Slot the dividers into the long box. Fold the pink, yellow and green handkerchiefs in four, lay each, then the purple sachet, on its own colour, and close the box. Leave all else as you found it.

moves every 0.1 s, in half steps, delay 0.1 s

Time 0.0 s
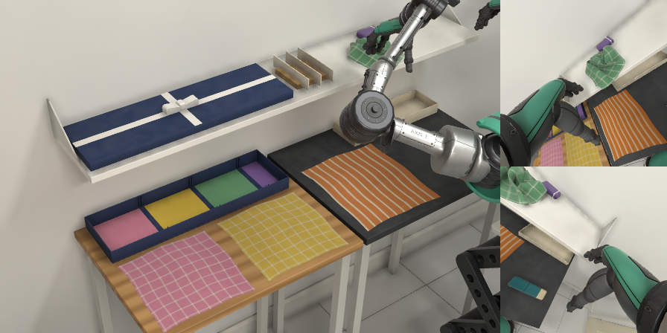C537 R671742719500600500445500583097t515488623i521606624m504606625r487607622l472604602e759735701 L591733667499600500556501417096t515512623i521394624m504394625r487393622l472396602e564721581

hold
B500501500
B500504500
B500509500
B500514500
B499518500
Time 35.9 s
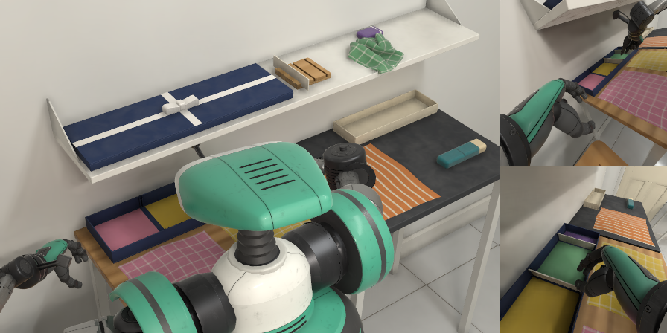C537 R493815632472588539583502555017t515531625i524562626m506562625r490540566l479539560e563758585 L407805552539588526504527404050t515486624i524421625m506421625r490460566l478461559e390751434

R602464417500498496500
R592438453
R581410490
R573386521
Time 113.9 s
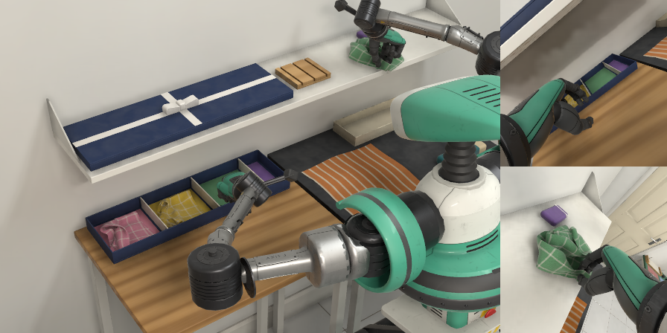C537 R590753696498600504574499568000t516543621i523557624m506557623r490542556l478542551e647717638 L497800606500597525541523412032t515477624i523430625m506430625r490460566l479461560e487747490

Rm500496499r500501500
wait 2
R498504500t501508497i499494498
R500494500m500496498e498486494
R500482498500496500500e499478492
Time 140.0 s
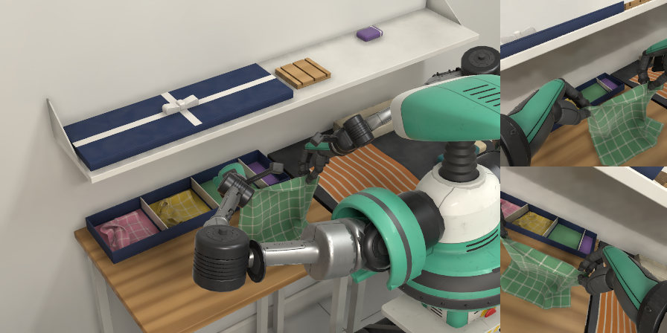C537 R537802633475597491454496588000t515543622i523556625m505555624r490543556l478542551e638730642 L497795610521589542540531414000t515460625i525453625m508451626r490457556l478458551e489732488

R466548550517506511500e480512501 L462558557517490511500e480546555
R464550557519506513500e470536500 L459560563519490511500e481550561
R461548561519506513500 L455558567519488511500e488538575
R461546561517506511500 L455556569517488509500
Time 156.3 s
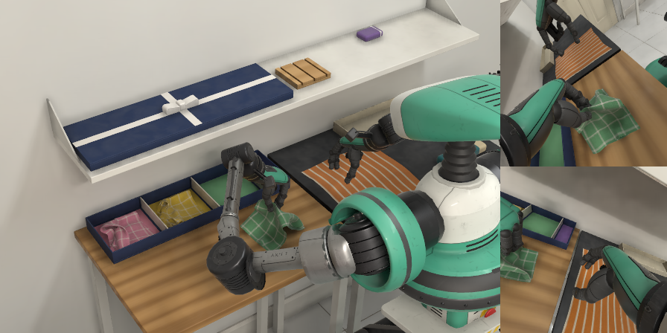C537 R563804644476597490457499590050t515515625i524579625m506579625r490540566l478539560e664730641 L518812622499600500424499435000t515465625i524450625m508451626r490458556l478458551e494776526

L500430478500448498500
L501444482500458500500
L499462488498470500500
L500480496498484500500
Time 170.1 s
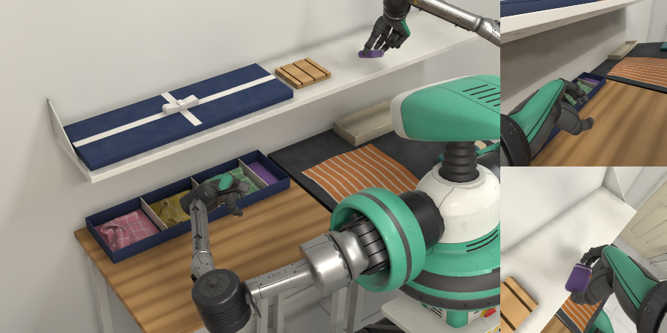C537 R586740682456589486548536580066t515506624i524586625m506587625r490542558l478541552e668717636 L496802608540588526503527404036t515478624i524428625m506428625r490460566l479461559e490764490

R496552391504448506500e575540487
R481572402518444507500e565544489
R464592417523442510500e551544492
R451604432525444510500e532544498
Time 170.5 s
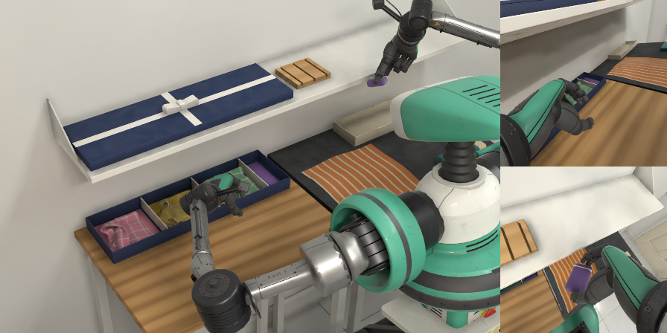C537 R584751664458588479519531593066t515506624i524586625m506587625r490542558l478541552e681725634 L496802608540588526503527404036t515478624i524428625m506428625r490460566l479461559e490764490

R440612445527446512500e512542505
R433618455527448512500e497542512
R426616465523452512500e483534519
R418612472521458512500
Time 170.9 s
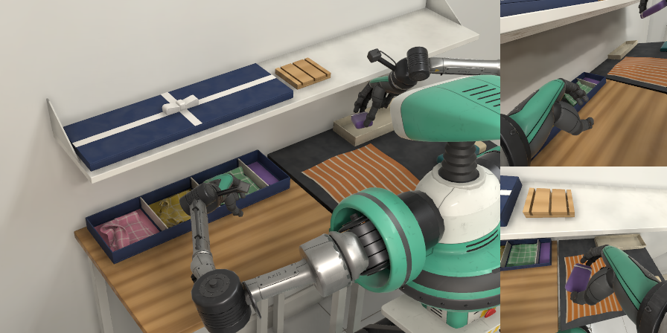C537 R572774653459589481482513597066t515506624i524586625m506587625r490542557l478541552e681732636 L496802608540588526503527404036t515478624i524428625m506428625r490460566l479461559e490764490

R409608479519466513500
R403606489515474513500
R400600499513480513500
R401592509511482513500
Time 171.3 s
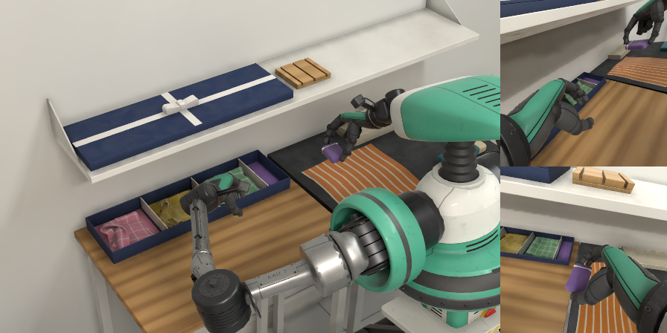C537 R551797650456588482459498591066t515506624i524585625m506587625r490542557l478541552e666739642 L496802608539588526503527404036t515478624i524428625m506428625r490460566l479461559e490764490

R406578523511484513500e417544516
R413560542509488513500e419536510
R417542560509492513500
R422530575507492511500
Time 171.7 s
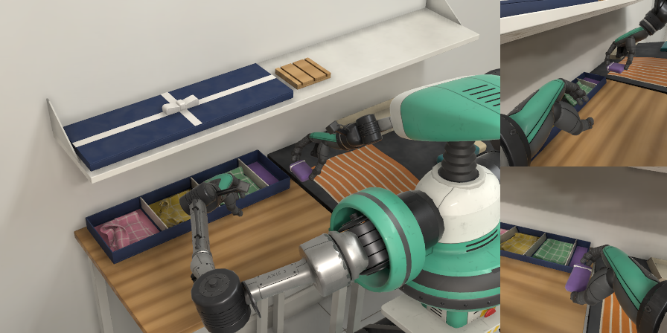C537 R535809656451586482451490587066t515506624i524585625m506587625r490542557l478541552e650747644 L496802608539588526503527404036t515478624i524428625m506428625r490460566l479461559e490764490

R424522581507494511500
R428520583505494508500
R434520573505496508500
R445512562506496506500
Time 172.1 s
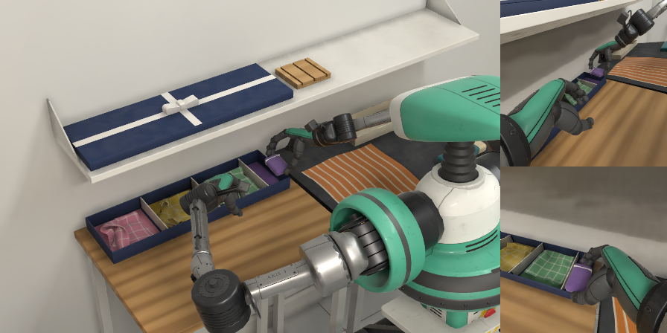C537 R518814673447583483447483583066t515506624i524585625m506587625r490542557l478541552e634749642 L496802608539588526503527404036t515478624i524428625m506428625r490460566l479461559e490764490

R463508543506498504500
R480500527504500504500
R491500511
hold
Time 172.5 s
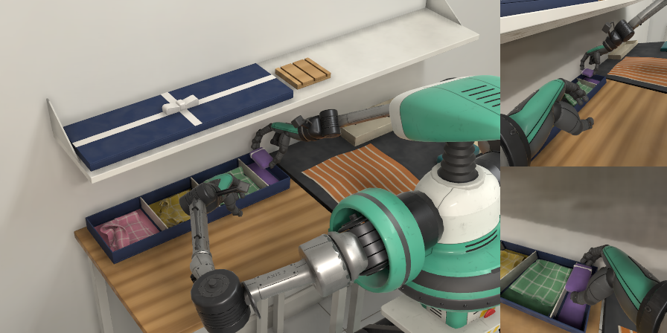C537 R513815679445582484447481583066t515506624i524585625m506587625r490542557l478541552e626750640 L496802608540588526503527404036t515478624i524428625m506428625r490460566l479461559e490764490

hold
hold
R500508500500500498500
R500518500500500494500
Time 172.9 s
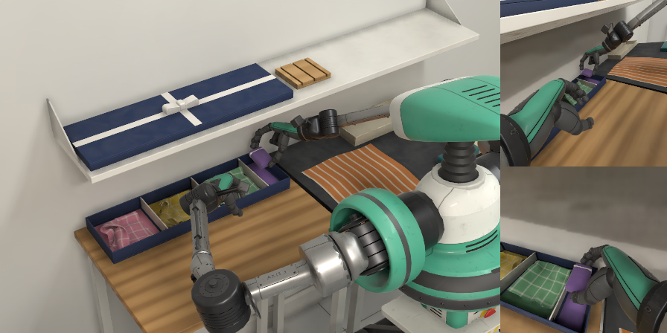C537 R512816679445582484447481583066t515506624i524585625m506587625r490542557l478541552e625750640 L496802608540588526503527404036t515478624i524428625m506428625r490460566l479461559e490764490

R496530500501502490500
R496538500499502488500e469506486
R496540500497502488500e471516486
R496536502497500492500e479524488
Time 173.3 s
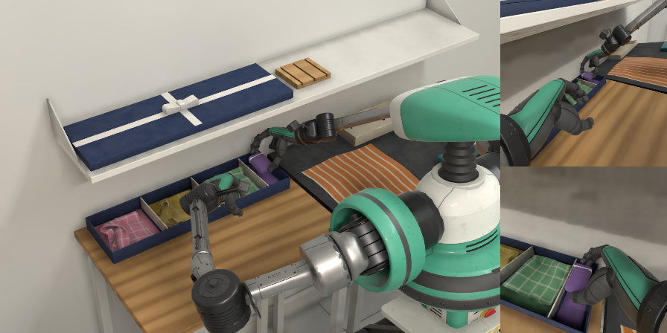C537 R512822679451585484446485583066t515506624i524585625m506587625r490542557l478541552e620751637 L496802608540588526503527404036t515478624i524428625m506428625r490460566l479461559e490764490

R498532502496500494500e487530491
R500526502496500496500t500505500i499498500m500496499 L498498500
R500514502t500502500i500499500m500499500 L492498497500496502500
R500508500498500500500t500499500i500501500m500501500 L484500493498492504500
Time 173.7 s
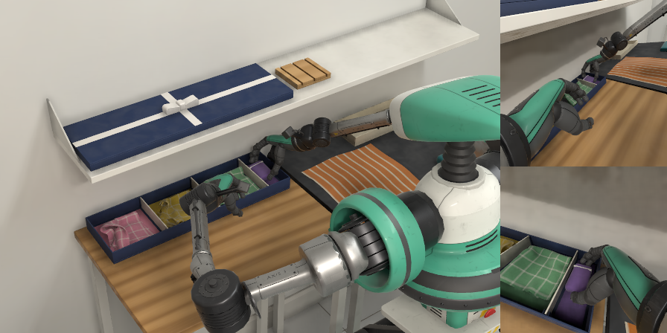C537 R512828679454587481446490583066t515506624i524585625m506587625r490542557l478541552e618756636 L495802609539588526503527404036t515478624i524428625m506428625r490460566l479461559e490764490

Rt500499500i500502500m500502500 L471502490498486506500
Rt500498500i500502500m500502500 L457502487495482508500
Rt500497500i500503500m500502500 L441506482493476510500
R500496500t500494500i500507500m500505500r500500501l500500501 L433506479493470512500
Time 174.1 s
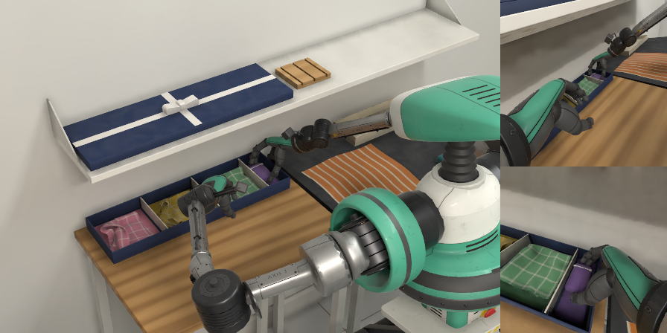C537 R512829679454587481446490583070t515504624i524587625m506589625r490542557l478541552e618757636 L488803606533590528513525404036t515478624i524428625m506428625r490460566l479461559e490760487

R500484498502500500500i500507500m500505500r500498503 L427506479493468512500
R500470498506500502500m500504500r500499506l500498505 L427504479493466512500
R502452494508500505500 L425504478491466511500
R509444489508502505500r500500504l500500503 L427506479491466513500
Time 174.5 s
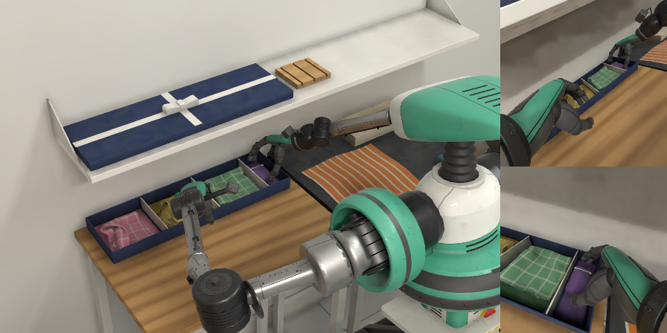C537 R512825679453587483446487583081t515499624i524594625m506594625r490540562l478540555e620752637 L473804602519594529533522408036t515478624i524428625m506428625r490460566l479461559e490756483

R530442478504506500500l501500502 L427506479491468513500
R553450464498510494500r500500502 L427506479491468513500
R580456448495514490500l500500502 L425506478491466513500
R599462435491518485500l500500502 L425508478491466513500
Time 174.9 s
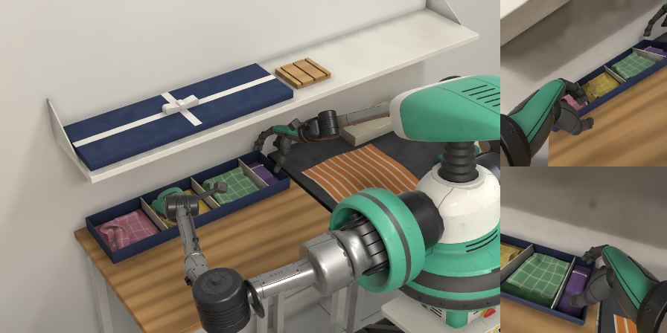C537 R519814674453587487451486586082t515498624i524595625m506595625r490540565l479539558e634745642 L457806597505597526551519416036t515478624i524428625m506428625r490460566l479461559e490756483

R611470434487518481500 L427508479493468514500
R617476438486516479500e586454502 L429506481493468514500
R618482449486514477500e585458496 L437508483493472512500
R616486456486512477500e583466490 L447506486493476510500e497508516
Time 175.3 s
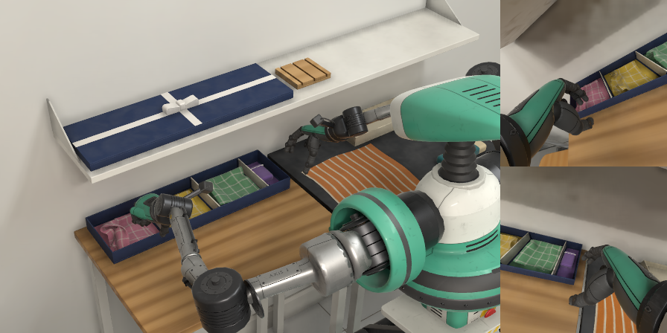C537 R542808662461591487461497592082t515498624i524595625m506595625r490540566l479539560e653737644 L442807592492598520568521429036t515478624i524428625m506428625r490460566l479461559e490758485

R595490467487508481500e567478489 L463502491493482508500e497502514
R566494477489504487500e549482490 L476500494496488506500
R535502487493502491500e522496496 L488504495498494502500
Re506496498
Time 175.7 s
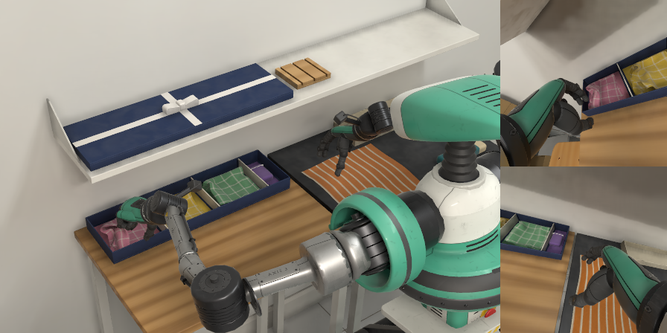C537 R559805656470594482467507594082t515498624i524595625m506595625r490540566l479539560e664734642 L435808590485598516574521437036t515478624i524428625m506428625r490460566l479461559e490758487

hold
hold
R502498500
hold
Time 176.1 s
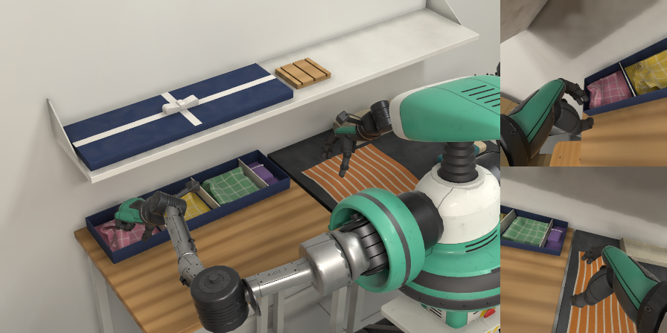C537 R559806656471594481467508594082t515498624i524595625m506595625r490540566l479539560e663734642 L434808590486598516574521437036t515478624i524428625m506428625r490460566l479461559e489759487

hold
L502500500
hold
R500500500
hold
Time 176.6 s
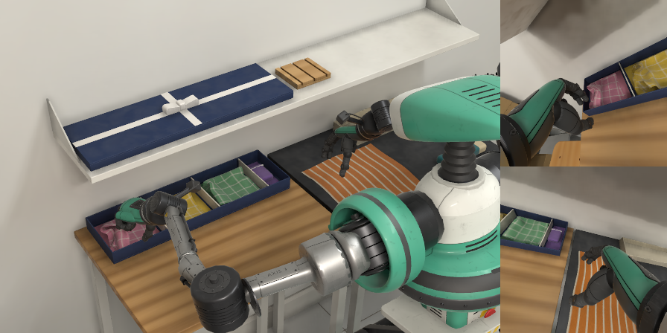C537 R560806656471594481467509594082t515498624i524595625m506595625r490540566l479539560e663734642 L435808590486598516574521437036t515478624i524428625m506428625r490460566l479461559e489759487

hold
L512492499500502500500
L528482496498504500500
L553466492496508500500
L575454489494510498500
L593438489492514497500
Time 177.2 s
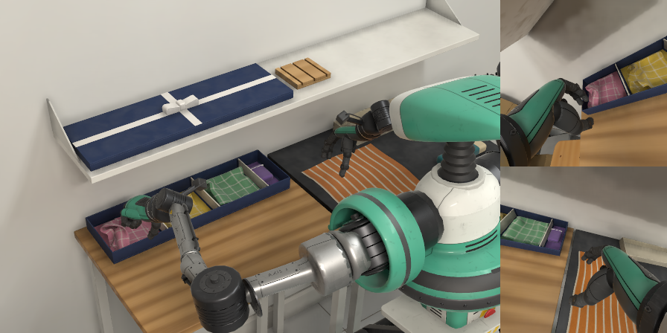C537 R560806656471594481467509594082t515498624i524595625m506595625r490540566l479539560e663734642 L442804589486598515572520434036t515478624i524428625m506428625r490460566l479461559e490754483

L603426492490516497500
L598408497492516497500
L588396502492516495500
L576382510494514496500
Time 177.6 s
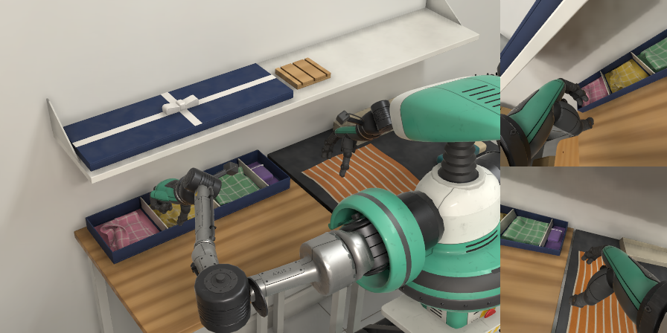C537 R560806656471594481467509594082t515498624i524595625m506595625r490540566l479539560e663734642 L462788588489599511565516426036t515478624i524428625m506428625r490460566l479461559e491749480

L565372515496514496500
L557366522498514496500
L548366532498512496500e476510586
L535370547500510498500
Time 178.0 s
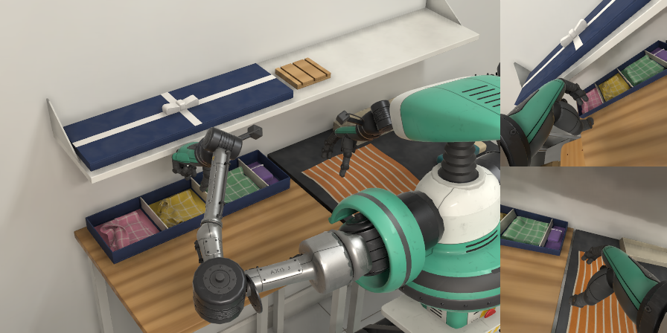C537 R560806656471594481467508594082t515498624i524595625m506595625r490540566l479539560e663734642 L475763591492599510558513420036t515478624i524428625m506428625r490460566l479461559e487751491

L520378562504508500500
L500398578506504502500
L485420589508502505500
L471450600510500507500
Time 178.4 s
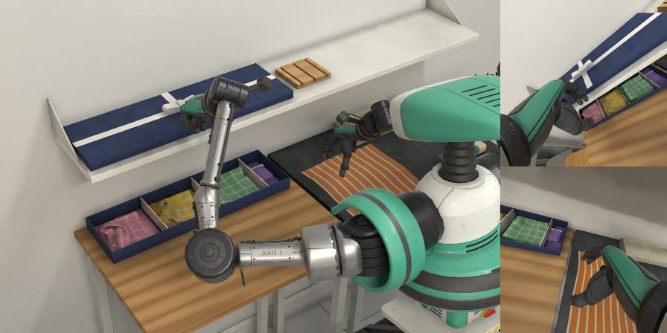C537 R560806656471594481467508594082t515498624i524595625m506595625r490540566l479539560e663734642 L476738607492599513555515418036t515478624i524428625m506428625r490460566l479461559e485748515

L462474604510500507500
L456496605510500507500
L454506601510500507500
L462510585510500507500
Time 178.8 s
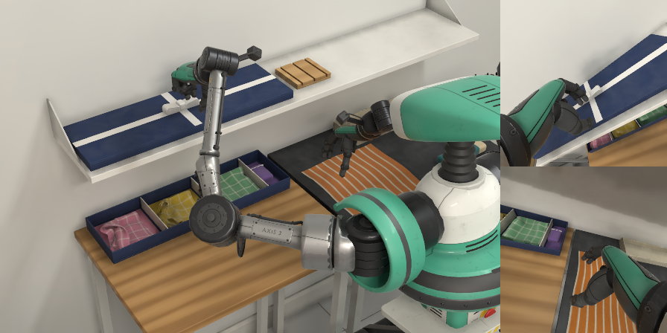C537 R560806656471594481467508594082t515498624i524595625m506595625r490540566l479539560e663734642 L468735628488598518553522418036t515478624i524428625m506428625r490460566l479461559e488746532

L471508564
L481506537506500504500
L489502517
L494502506
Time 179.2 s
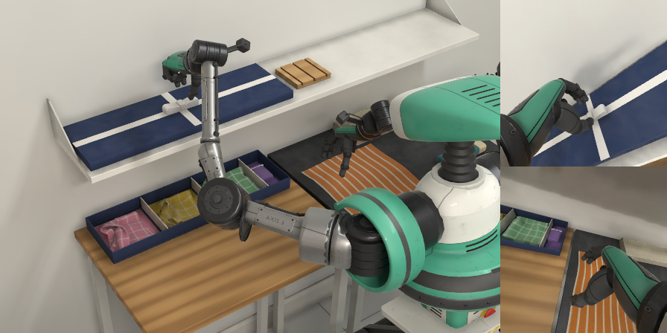C537 R560806656471594481467509594082t515498624i524595625m506595625r490540566l479539560e663734642 L464736637486597521553525419036t515478624i524428625m506428625r490460566l479461559e491745539

hold
hold
hold
hold
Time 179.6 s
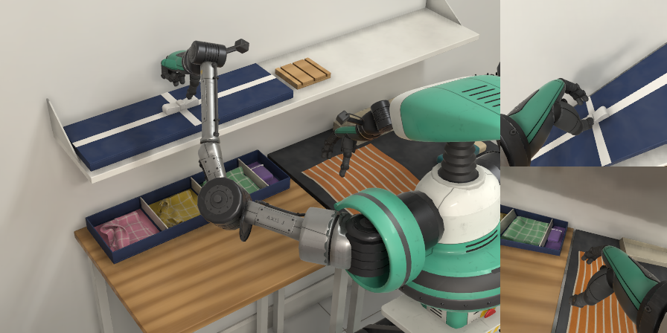C537 R560806656471594481467509594082t515498624i524595625m506595625r490540566l479539560e663734642 L463736637486597521553526419036t515478624i524428625m506428625r490460566l479461559e491745539

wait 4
L496510496500498500500e495498488
L493522491500496500500e493508481
L493534489
L495540492500498498500
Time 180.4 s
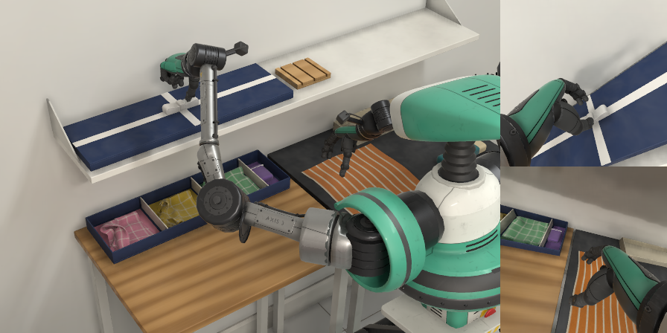C537 R560806656471594481467509594082t515498624i524595625m506595625r490540566l479539560e663734642 L462739636485597521554526420036t515478624i524428625m506428625r490460566l479461559e490747536

L496536496
L498526498
L500512498
L500508500
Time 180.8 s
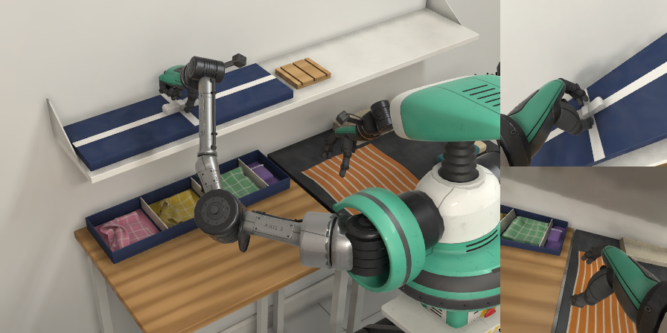C537 R560806656471594481467509594082t515498624i524595625m506595625r490540566l479539560e663734642 L462745636486597522555526420035t515478624i524428625m506428625r490460566l479461559e489750534

hold
Lt500497501i500505500m500505500
hold
Lt500496500i500505500m500505500
